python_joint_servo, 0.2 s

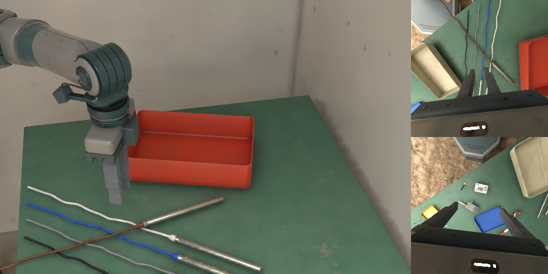R joints 92 -4 -77 68 -94 103 -109, 634 127 1029, 0 0 -100, 0 100 0, 128. L joints -48 79 58 119 88 -101 37, 371 583 960, 2 0 -100, -28 96 -1, 29. Torso joints 682. Camera 871 -61 1727, -35 70 -63, 89 46 1
right.servo_j([1.600, -0.072, -1.338, 1.179, -1.634, 1.794, -1.895])
right.gripper.move(0.128)
left.servo_j([-0.831, 1.386, 1.019, 2.084, 1.540, -1.770, 0.640])
left.gripper.move(0.029)
torso.move(0.682)

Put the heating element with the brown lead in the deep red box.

left.servo_j([-0.845, 1.362, 0.962, 2.006, 1.460, -1.692, 0.767])
